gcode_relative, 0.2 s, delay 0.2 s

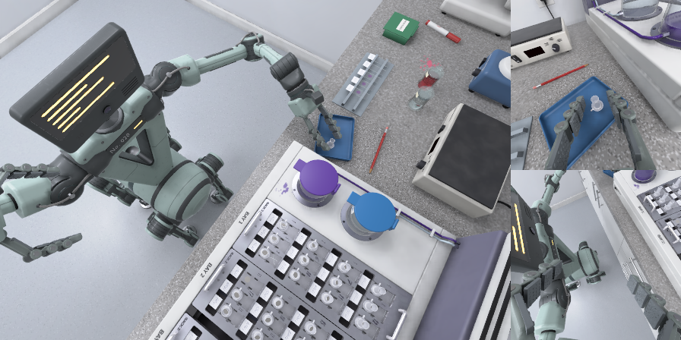R 302 -192 202, 6 51 -86, 82 -51 -25, 116. L 613 339 -30, 80 -13 -59, -16 -99 0, 44. Camera 660 -89 676, -22 29 -93, 82 58 -2

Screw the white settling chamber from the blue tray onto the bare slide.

T2 G91 G1 X0.0 Y0.0 Z0.0 A0.0 B0.0 C0.0 S10.4
